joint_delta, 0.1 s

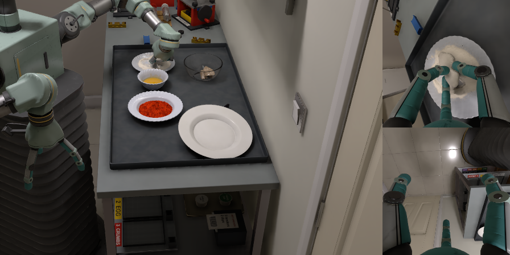R joints 109 60 -87 112 -122 131 97, 418 -317 230, 0 0 -100, 0 100 0, 142, tips 0 -82 147, 71 41 147, -71 41 147. L joints 32 94 -57 109 -165 135 -15, 186 655 46, -51 49 -71, 85 39 -35, 16, tips 0 23 146, 1 0 144, -20 -12 147. Torso joints 380. Base. Camera 1189 -1068 1108, -35 73 -59, 89 45 3

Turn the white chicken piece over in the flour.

L425487567495500495514499t500500500i507496502m500501500 B500500500
